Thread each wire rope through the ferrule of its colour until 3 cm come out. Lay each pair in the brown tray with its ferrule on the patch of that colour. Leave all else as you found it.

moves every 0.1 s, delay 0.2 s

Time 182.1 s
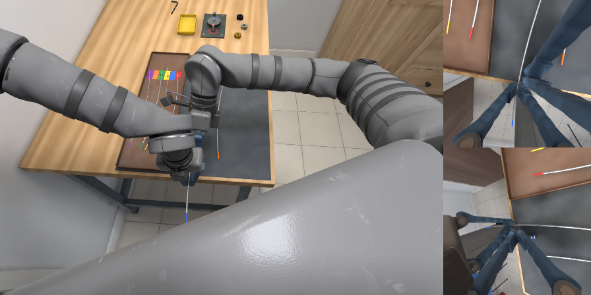C562 R486644315479587455501546589000e583591338 L477651304500600500600500496002e411535304

R531500512516500518500 L502493542
R531500512517500517500 L502497549500498500500
R530500512517500517500 L502499552500496500500
R530500513517501517500 L502499552501494500500
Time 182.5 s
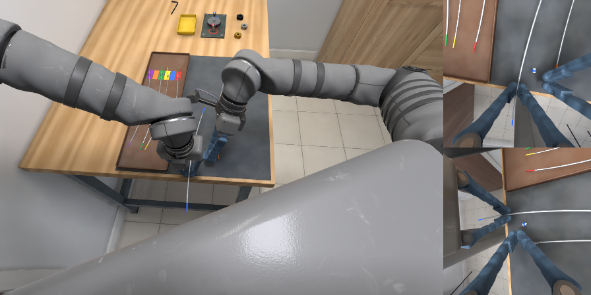C562 R495644319462588471494529596005e603589328 L477649315500600500600500496002e412533304

R529501513516501518500 L502499553502493500500
R529501513516501517500 L502500553502493500500
R526501512514500516500 L502500553502493500500
R519500509511500511500 L502500553502493500500
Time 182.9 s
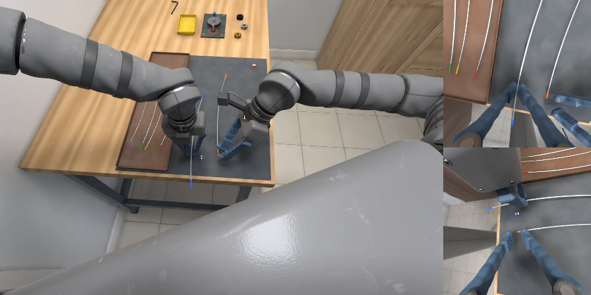C562 R504644323445583487491510599018e621581316 L478648332500600500600500503002e415536305

R511500505 L503500552502493500500
L503503545501494500500
L503506537501495500500
L502506524
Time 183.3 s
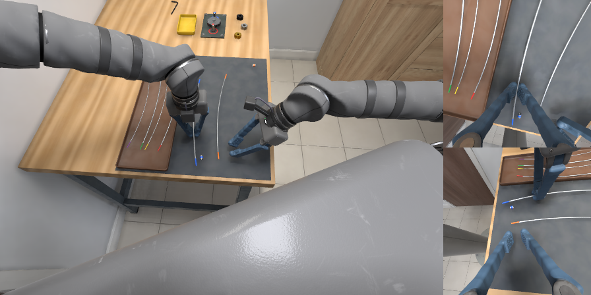C562 R509644326438578494491500600018e628575310 L479649348500600501599500510002e420540307

hold
hold
hold
hold
